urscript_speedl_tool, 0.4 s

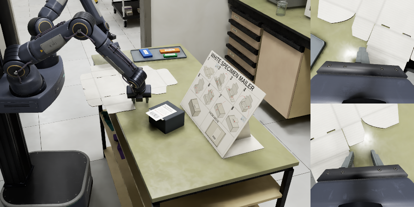R -76 903 1464, 3 84 54, 100 -4 0, 52. L -236 904 1868, 34 84 -42, -81 3 -59, 0. Base. Camera 1740, 0 53 85, 100 0 0

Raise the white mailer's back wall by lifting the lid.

speedl(in_tool([0.073, -0.063, -0.045, 0.07, 0.23, -0.02]), a=5) # right
rq_move(133) # right
speedl(in_tool([0.094, -0.080, -0.052, -0.06, 0.12, 0.07]), a=5) # left
rq_move(254) # left
set_base([0.000, 0.000, 0.000])
